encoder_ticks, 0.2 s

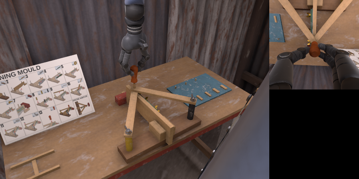R joints 104 40 -114 102 -72 6 66, 785 -247 1066, 4 1 -100, 9 100 1, 24, tips 0 -25 177, 15 22 178, -15 22 178. Torso joints 837. Base. Camera 58 247 1593, 67 -45 -59, -58 -82 -3
3236,2504,753,3210,1227,2112,2802,24,0,-25,177,15,22,178,-15,22,178,837,0,0,2048

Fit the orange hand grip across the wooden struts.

3229,2504,752,3204,1232,2109,2798,9,0,-10,172,15,9,174,-15,12,174,837,0,0,2048
